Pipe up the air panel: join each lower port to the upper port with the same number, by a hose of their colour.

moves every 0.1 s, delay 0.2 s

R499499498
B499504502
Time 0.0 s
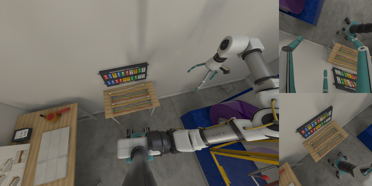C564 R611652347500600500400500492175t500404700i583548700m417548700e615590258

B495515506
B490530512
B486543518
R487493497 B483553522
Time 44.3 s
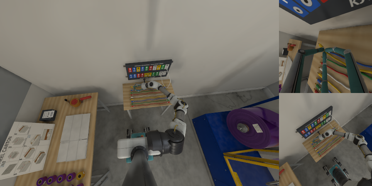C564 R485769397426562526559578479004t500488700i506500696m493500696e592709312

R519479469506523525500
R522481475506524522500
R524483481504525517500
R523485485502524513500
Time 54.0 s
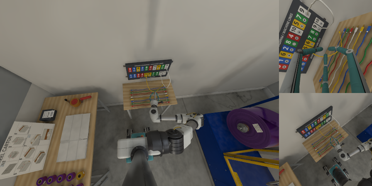C564 R546745368518537591495593463022t500483699i515509700m485509700e619707284

R548537546486526511500e492497517
R533541553487521511500
R515541561488516509500
R502538565490511506500
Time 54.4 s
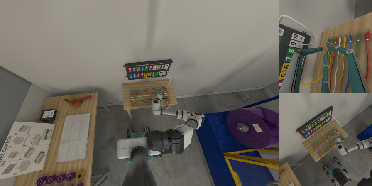C564 R568757378540555573473584452022t500483699i515509700m485509700e619706286

R494529563493507504500
R492519556495505502500
R494509538
R496503520
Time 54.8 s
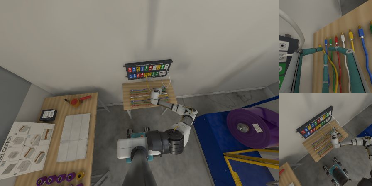C564 R572772397546567559458575448022t500483699i515509700m485509700e608710297

hold
R499499501
hold
hold
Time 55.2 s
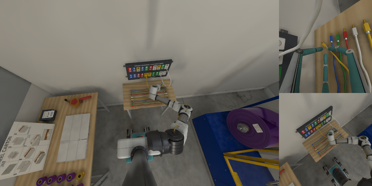C564 R571774407547568556456573447022t500483699i515509700m485509700e601711303

hold
hold
hold
hold
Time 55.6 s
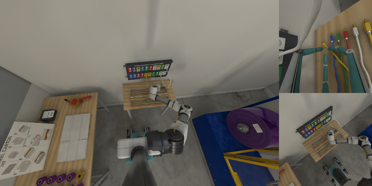C564 R571774407547568556457573447022t500483699i515509700m485509700e601711303

R506501507
R513503515
R519505523
R520507524
R517511520
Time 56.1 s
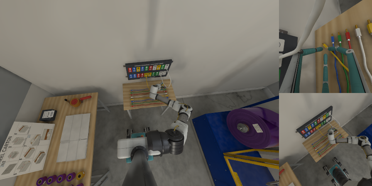C564 R574775410547568556457573447022t500483699i515509700m485509700e601711304

R512515515500499500500
R503513510
R496507508
R490501508
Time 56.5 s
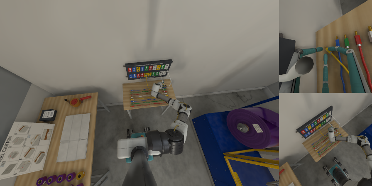C564 R579780417547568556457573447022t500483699i515509700m485509700e599711305

R488499506
R485500497
R484501486
R483502479
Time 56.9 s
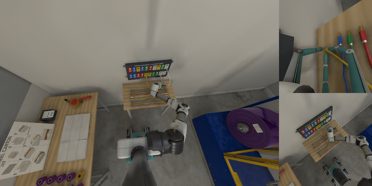C564 R577781420546568556457573447022t500483699i515508700m485509700e596711307

R486504479
R491505485
R495505492
hold
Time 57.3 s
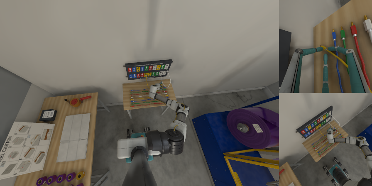C564 R572782414546568557457573447022t500483699i515508700m485509700e596713306

hold
Ri500503500
Rm500503500
Ri500504500m500504500
Rm500505500
R498500498i500505501m500505501
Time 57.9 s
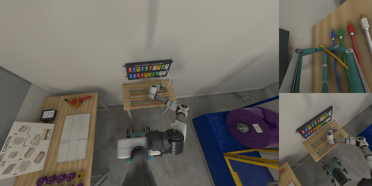C564 R571783413546568557457573447020t500483699i515506699m485506699e596714305

R498499497i500506501m500505501
R497499496m500506501
R496500495
R496501495i500505501m499505501
R497502496
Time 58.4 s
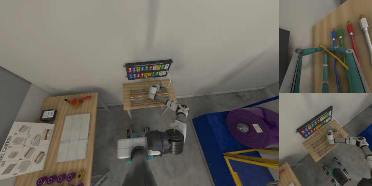C564 R571783413546568557457573447020t500483699i514508699m486508699e596714305

Ri501505501
hold
Rm498505501
Rm498505502
Rt500508500i489494499m511494499
Ri475486489m525486489
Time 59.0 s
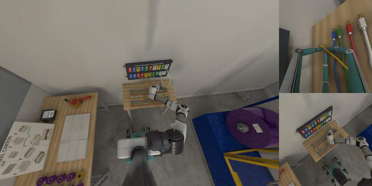C564 R570783412546568557457573447020t500483699i514508699m486508699e596714305

Rt500506500i478488489m521488489
Rt500503500i481492490m519491490
Rt500506500
Rt500509500
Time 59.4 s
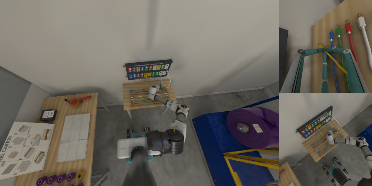C564 R570784412546568557457573447005t500489700i507501697m493501697e596715305

Rt500510499
Rt500511498
Rt500510497
Rt500510495
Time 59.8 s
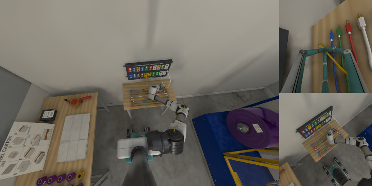C564 R570784412546568557457573447003t500491701i506502697m493503698e596715305

Rt500509494
Rt500510494
hold
hold
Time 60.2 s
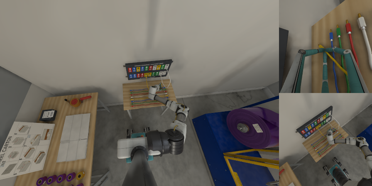C564 R570784412546568557457573447003t500491699i506501697m493502697e596715305

Rt500511498
Rt500511499
R499497499t500511500
R498489497t500509501
R496479495t500506501
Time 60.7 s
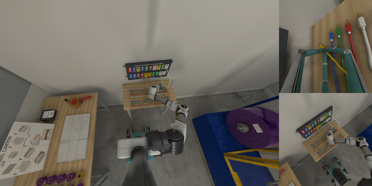C564 R570784412546568557457573447002t500493699i506503697m493504698e596714305

R494471493t500503500
R494468492t500499498
R495475494t500497499
R497485496t500498499
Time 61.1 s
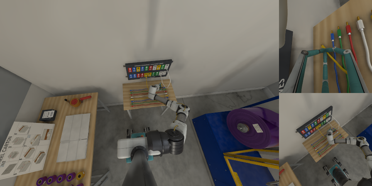C564 R569779411546568557457573447000t500495701i506501696m494502697e597713304

hold
hold
hold
hold
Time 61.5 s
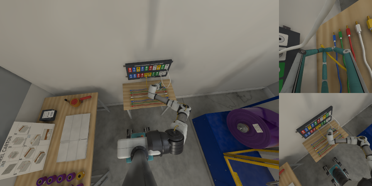C564 R568773409546568556457573447002t500490700i506498695m494499696e599712305

R500495483501498500500e515495491
R502493464502495499500
R505489442504491498500
R506486428505487497500
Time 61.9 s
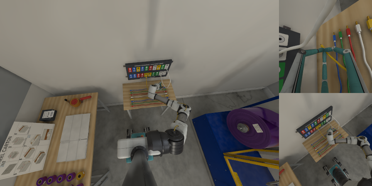C564 R568773409546568557457573447002t500490700i506498695m494499696e599712304

R506479422508483497500
R505471423511479498500
R503461433514475499500
R500453445515473500500
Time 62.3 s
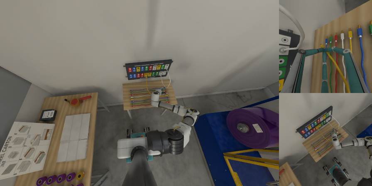C564 R570769389540564566466577446002t500490700i505498695m494499696e615708291

R498447458516471501500
R495444467515471502500
R493438475513472502500
R491432481510474502500
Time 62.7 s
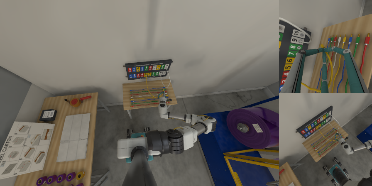C564 R569754371518551584481586452002t500490700i505498695m494499696e633692272

R489427490506478500500
R487428499503484497500
R487439511500490496500
R487454521499496495500
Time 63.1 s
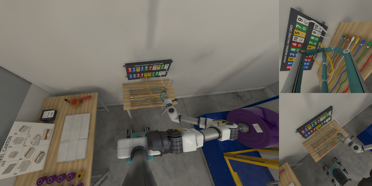C564 R565732365491540591493591459002t500490700i505498695m494499696e642666259

R489471531498500495500
R489484539497503495500
R490494552496505495500
R489499564496505496500e481549550
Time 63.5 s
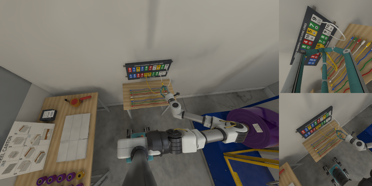C564 R561716371486541590501591458002t500490700i505498695m494499696e642660258

R488501573497503497500e476544554
R488501577499501498500e473535553
R489500570
R491499558
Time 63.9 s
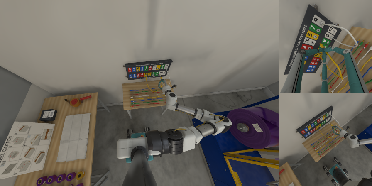C564 R558715390492546588503589454002t500490700i505498695m494499696e637676273

R494498537
R497498519
hold
R499498501
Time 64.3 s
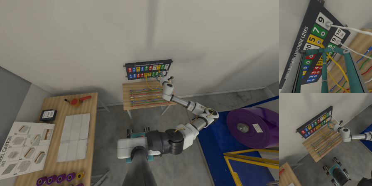C564 R556716410492546588504589454002t500490700i505498695m494499696e629684286

hold
hold
hold
hold
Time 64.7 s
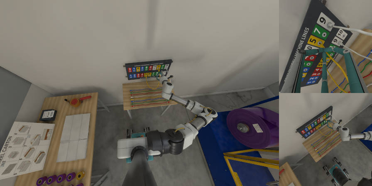C564 R556715412492546588504589454002t500490700i505498695m494499696e628685288

hold
R499499500
R498499501
R498499502
R497500503
R497500503
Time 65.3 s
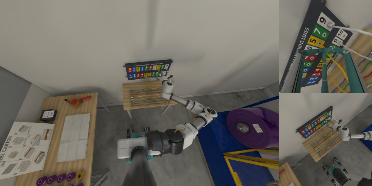C564 R556715413492546588504589454002t500490700i505498695m494499696e628685288

R497501504
R497500505
R497499505
hold
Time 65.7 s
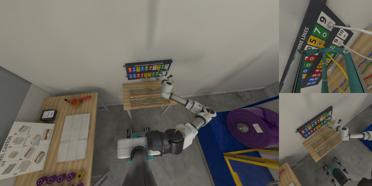C564 R555716414492546588504589454002t500490700i505498695m494499696e627686289

R499498502
hold
hold
hold
hold
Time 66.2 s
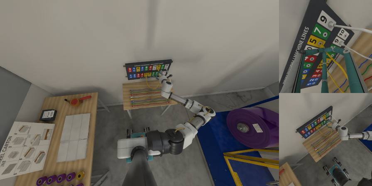C564 R555716416492546588504589454002t500490700i505498695m494499696e627686290

R500500502507501501500
R500501502514501501500
R501504502520500502500
R500504503522500502500
R500505504523500503500
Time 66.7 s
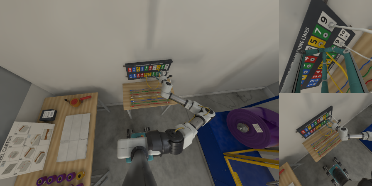C564 R555716416492541591503591459002t500490700i505498695m494499696e627688289

R499505504521500502500
R499503507516499502500
R499501511
R498499514
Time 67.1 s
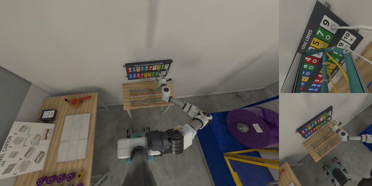C564 R555716418492518598500598482002t500490700i505498695m494499696e625697284

R499498515
R499498515t500502499
hold
R499498510t500504499
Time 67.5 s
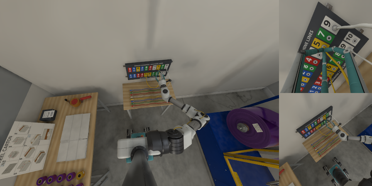C564 R555716421491510599499599490002t500490700i505497694m494498695e623701285

Rt500505499
Rt500507499
Rt500508498
Rt500509498
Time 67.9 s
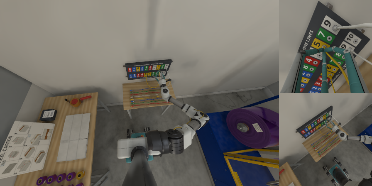C563 R555716422491510599499599490002t500490700i505497694m494498695e623701286

hold
Rt500509498
R499500508
R500500502t500508497
R501500497
R501500494t500505497
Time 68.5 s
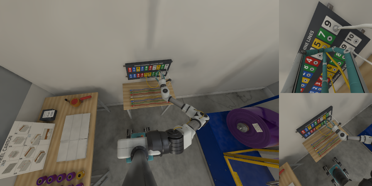C563 R555716422491510599499599490000t500492700i505498694m494500695e623701286

R501500494t500502499
Rt500501500
Rt500501500
hold
